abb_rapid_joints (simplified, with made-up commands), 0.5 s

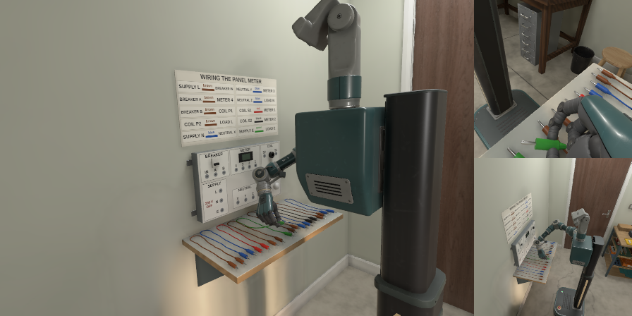R joints 83 43 -112 95 -57 71 115, 378 -125 47, -36 -27 -89, -41 91 -11, 1, tips 16 35 107, 23 55 108, 6 46 62, -10 43 55, -22 43 50. Torso joints 715. Base. Camera -235 580 474, 76 -63 -15, -64 -76 -6
MoveAbsJ [82.8,42.5,-112.5,94.6,-57.5,71.2,114.6], v10, fine, tool0;
g_MoveTo 0.5;
Set_thumb [15.5,34.9,106.7];
Set_index [23.1,55.3,108.0];
Set_middle [6.3,45.6,61.6];
Set_ring [-9.8,43.2,54.9];
Set_little [-22.3,42.5,50.0];
Set_torso [714.9];
Set_base [0.0,0.0,0.0];

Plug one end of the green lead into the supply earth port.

MoveAbsJ [90.8,35.0,-113.2,103.4,-68.6,78.5,109.1], v100, fine, tool0;
g_MoveTo 0.0;
Set_thumb [19.8,47.0,100.3];
Set_index [20.4,44.8,102.0];
Set_middle [6.3,45.6,61.4];
Set_ring [-10.8,44.1,54.8];
Set_little [-21.8,42.2,50.4];
Set_base [-0.2,-0.1,0.0];
